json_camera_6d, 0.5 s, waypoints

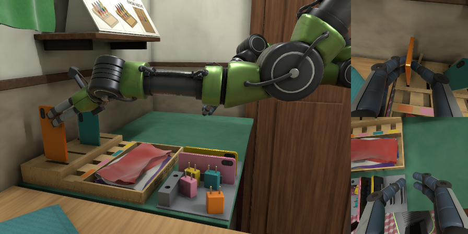R 102 -23 865, -51 78 37, 32 -23 92, 15, tips 0 -16 146, 12 15 147, -12 15 147. L -304 4 698, -84 44 33, 26 -21 94, 2, tips 0 10 144, 12 -10 147, -12 -9 147. Base. Camera 350, -1 -97 -25
{"right": {"position": [0.102, -0.023, 0.865], "rotation": [-0.801, -0.585, 0.126, 0.316, -0.235, 0.919], "gripper": 0.015, "thumb": [0.000, -0.016, 0.146], "index": [0.012, 0.015, 0.147], "middle": [-0.012, 0.015, 0.147]}, "left": {"position": [-0.304, 0.004, 0.698], "rotation": [-0.481, -0.875, -0.058, 0.262, -0.207, 0.942], "gripper": 0.002, "thumb": [0.000, 0.010, 0.144], "index": [0.012, -0.010, 0.147], "middle": [-0.012, -0.009, 0.147]}, "base": [0.000, 0.000, 0.000]}

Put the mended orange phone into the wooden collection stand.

{"right": {"position": [0.102, -0.023, 0.865], "rotation": [-0.801, -0.586, 0.125, 0.316, -0.235, 0.919], "gripper": 0.015, "thumb": [0.000, -0.017, 0.146], "index": [0.012, 0.015, 0.147], "middle": [-0.012, 0.015, 0.147]}, "left": {"position": [-0.304, 0.007, 0.700], "rotation": [-0.487, -0.872, -0.043, 0.246, -0.184, 0.952], "gripper": 0.000, "thumb": [0.000, -0.011, 0.134], "index": [0.012, 0.011, 0.136], "middle": [-0.012, 0.012, 0.136]}, "base": [0.000, 0.000, 0.000]}
